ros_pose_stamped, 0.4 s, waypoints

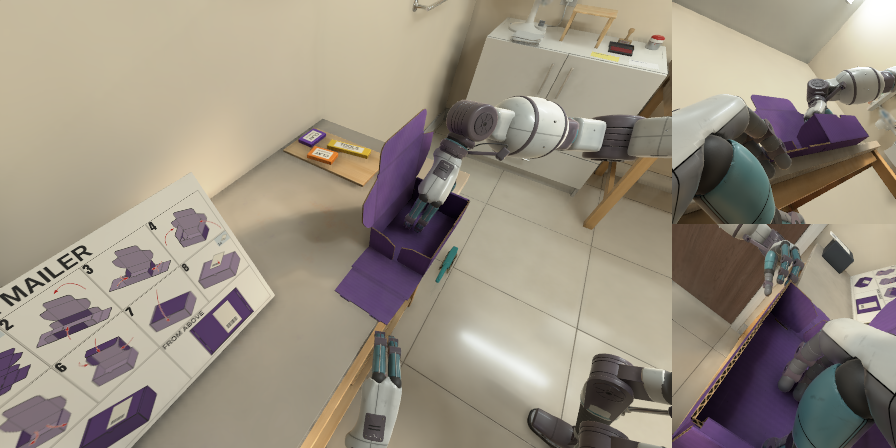R 719 -16 824, 15 1 -99, 0 100 1, 54, tips 21 21 153, 30 95 154, 6 95 154. L 631 324 754, 39 -83 -41, -17 37 -91, 50, tips 21 -23 153, 30 -93 154, 6 -93 154. Base. Camera 581 588 1416, 38 -56 -74, -82 -58 2
right_pose: {position: {x: 0.7193, y: -0.0157, z: 0.8239}, orientation: {x: 0.003, y: 0.997, z: 0.006, w: 0.073}}
right_gripper: {position: 0.0537}
right_thumb: {thumb_x: 0.0214, thumb_y: 0.0211, thumb_z: 0.1531}
right_index: {index_x: 0.0296, index_y: 0.0952, index_z: 0.1541}
right_middle: {middle_x: 0.0058, middle_y: 0.0953, middle_z: 0.1543}
left_pose: {position: {x: 0.6308, y: 0.3236, z: 0.7537}, orientation: {x: -0.183, y: 0.818, z: -0.532, w: 0.118}}
left_gripper: {position: 0.0497}
left_thumb: {thumb_x: 0.0208, thumb_y: -0.0227, thumb_z: 0.1529}
left_index: {index_x: 0.0300, index_y: -0.0926, index_z: 0.1541}
left_middle: {middle_x: 0.0056, middle_y: -0.0930, middle_z: 0.1541}
base: {forward: 0.0000, left: 0.0000, turn_left: 0.000}

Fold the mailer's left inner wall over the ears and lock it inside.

right_pose: {position: {x: 0.7197, y: -0.0167, z: 0.8070}, orientation: {x: 0.002, y: 0.998, z: 0.006, w: 0.070}}
right_gripper: {position: 0.0638}
right_thumb: {thumb_x: 0.0224, thumb_y: 0.0141, thumb_z: 0.1541}
right_index: {index_x: 0.0305, index_y: 0.1021, index_z: 0.1561}
right_middle: {middle_x: 0.0058, middle_y: 0.0952, middle_z: 0.1542}
left_pose: {position: {x: 0.6393, y: 0.2913, z: 0.7520}, orientation: {x: -0.176, y: 0.815, z: -0.540, w: 0.113}}
left_gripper: {position: 0.0498}
left_thumb: {thumb_x: 0.0209, thumb_y: -0.0224, thumb_z: 0.1529}
left_index: {index_x: 0.0300, index_y: -0.0918, index_z: 0.1541}
left_middle: {middle_x: 0.0056, middle_y: -0.0922, middle_z: 0.1540}
base: {forward: 0.0000, left: 0.0001, turn_left: 0.000}
